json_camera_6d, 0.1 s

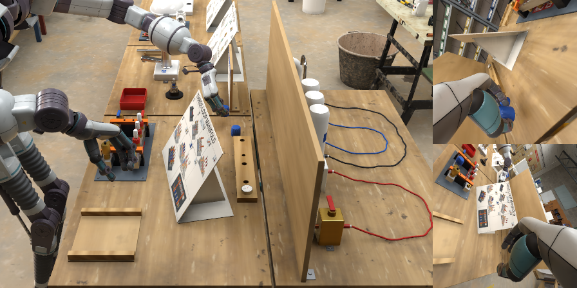R -266 68 1408, 37 89 26, 56 -44 70, 36, tips 21 30 153, 30 86 155, 5 87 155. L 25 -147 2196, 52 71 47, 3 -57 82, 31, tips 22 -30 153, 30 -81 154, 5 -82 154. Base. Camera 1185, 1 -83 -56
{"right": {"position": [-0.266, 0.068, 1.408], "rotation": [-0.739, 0.119, 0.663, 0.562, -0.435, 0.704], "gripper": 0.036, "thumb": [0.021, 0.030, 0.153], "index": [0.030, 0.086, 0.155], "middle": [0.005, 0.087, 0.155]}, "left": {"position": [0.025, -0.147, 2.196], "rotation": [-0.854, 0.415, 0.312, 0.025, -0.568, 0.823], "gripper": 0.031, "thumb": [0.022, -0.030, 0.153], "index": [0.030, -0.081, 0.154], "middle": [0.005, -0.082, 0.154]}, "base": [0.000, 0.000, 0.000]}

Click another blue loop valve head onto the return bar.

{"right": {"position": [-0.266, 0.068, 1.408], "rotation": [-0.739, 0.119, 0.663, 0.562, -0.435, 0.704], "gripper": 0.036, "thumb": [0.021, 0.030, 0.153], "index": [0.030, 0.086, 0.155], "middle": [0.005, 0.086, 0.155]}, "left": {"position": [-0.011, -0.173, 2.179], "rotation": [-0.860, 0.363, 0.359, 0.104, -0.565, 0.819], "gripper": 0.016, "thumb": [0.023, -0.049, 0.149], "index": [0.030, -0.069, 0.151], "middle": [0.006, -0.075, 0.152]}, "base": [0.000, 0.000, 0.000]}
